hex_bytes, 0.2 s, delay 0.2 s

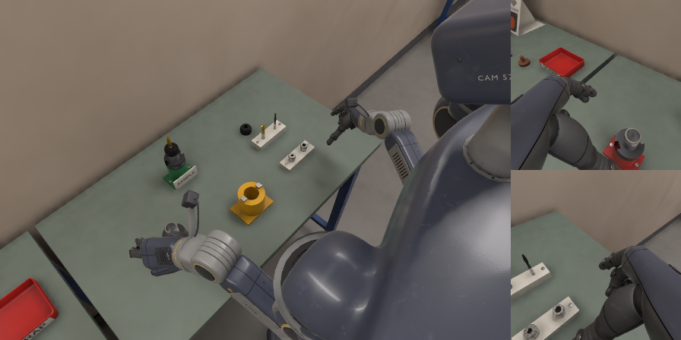R 224 812 726, -55 83 12, 22 0 98, 72, tips 15 -12 123, 15 105 124, 6 44 75, -10 40 66, -22 39 60. L -210 733 325, -11 82 56, 98 -1 21, 96, tips 15 12 123, 23 -106 124, 6 -106 125, -10 -40 66, -22 -39 60. Base. Camera 962, -1 82 57, 100 1 0

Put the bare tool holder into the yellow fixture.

80080080080080080040F8008008008008008008008008008008008008008008007E97FB8017FD7EF7FB000800800800800800800800800800800800800800800800800800800
